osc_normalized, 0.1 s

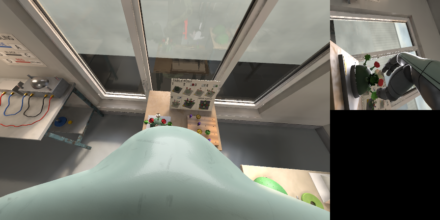R 318 85 103, 84 -39 -38, 55 55 63, 53, tips 20 20 149, 31 93 150, 8 93 150, -13 48 80. Base. Camera 96 3 943, 49 3 -87, 6 -100 0

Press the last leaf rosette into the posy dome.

[-0.012, -0.020, 0.038, -0.020, 0.036, -0.109, 0.07, 0.000, 0.000, 0.000, 0.000, 0.000, 0.000, 0.000, 0.000, 0.000, 0.000, 0.000, 0.000, 0.000, 0.000, 0.000]
